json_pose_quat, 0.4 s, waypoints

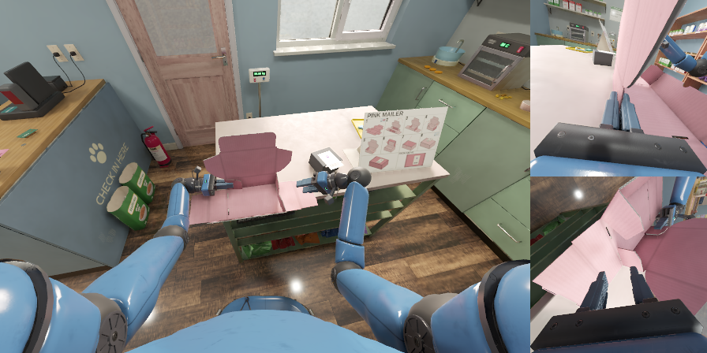R 559 -159 952, 29 72 -63, 5 65 76, 40. L 610 161 907, 9 -99 -5, -100 -9 1, 8. Base. Head 0 50. Camera 107 0 1558, 64 0 -77, 0 -100 0
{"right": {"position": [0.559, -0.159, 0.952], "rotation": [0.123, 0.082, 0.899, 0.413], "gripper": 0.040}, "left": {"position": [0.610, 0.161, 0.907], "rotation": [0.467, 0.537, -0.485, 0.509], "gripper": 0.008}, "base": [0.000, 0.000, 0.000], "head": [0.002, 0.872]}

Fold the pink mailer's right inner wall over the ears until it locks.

{"right": {"position": [0.532, -0.248, 0.912], "rotation": [-0.023, 0.375, 0.800, 0.468], "gripper": 0.068}, "left": {"rotation": [0.465, 0.536, -0.487, 0.509], "gripper": 0.006}, "head": [0.003, 0.872]}
